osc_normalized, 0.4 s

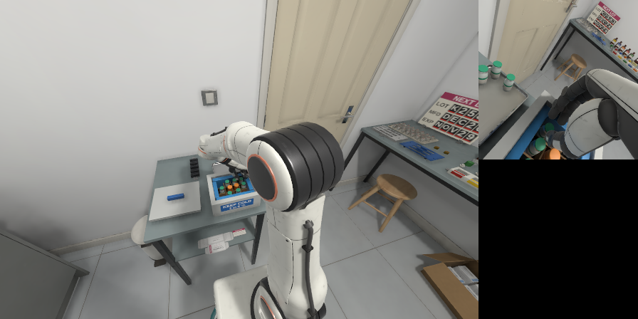R 567 -23 111, 5 -4 -100, 17 -98 5, 20, tips 21 46 177, 34 87 178, 9 87 178, -14 57 89, -31 56 79. Base. Camera 23 135 710, 73 -20 -65, -26 -97 0

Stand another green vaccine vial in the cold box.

[-0.014, -0.001, 0.020, 0.000, 0.000, 0.000, 0.65, -0.001, -0.011, 0.000, 0.000, 0.012, 0.000, 0.000, 0.011, 0.000, 0.000, -0.002, 0.006, -0.002, 0.008, 0.018, 0.000, 0.000, 0.000]
